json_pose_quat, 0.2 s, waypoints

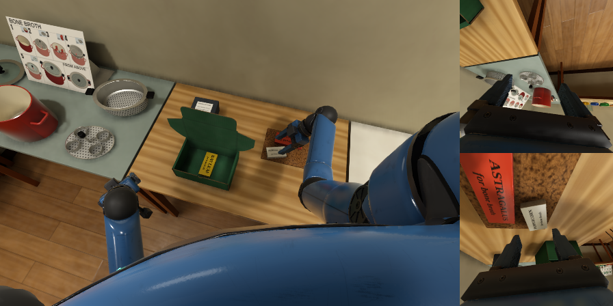R 479 -352 78, 11 54 -84, -98 20 0, 63. L 409 266 208, 55 32 -77, -50 87 0, 94. Base. Camera 92 -18 895, 44 -12 -89, -27 -96 0
{"right": {"position": [0.479, -0.352, 0.078], "rotation": [0.222, -0.607, 0.741, 0.180], "gripper": 0.063}, "left": {"position": [0.409, 0.266, 0.208], "rotation": [0.329, -0.243, 0.908, 0.089], "gripper": 0.094}, "base": [0.000, 0.000, 0.000]}

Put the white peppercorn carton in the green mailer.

{"right": {"position": [0.476, -0.339, 0.035], "rotation": [0.218, -0.609, 0.740, 0.183], "gripper": 0.066}, "left": {"position": [0.410, 0.265, 0.208], "rotation": [0.328, -0.246, 0.908, 0.090]}, "base": [-0.001, 0.000, 0.000]}
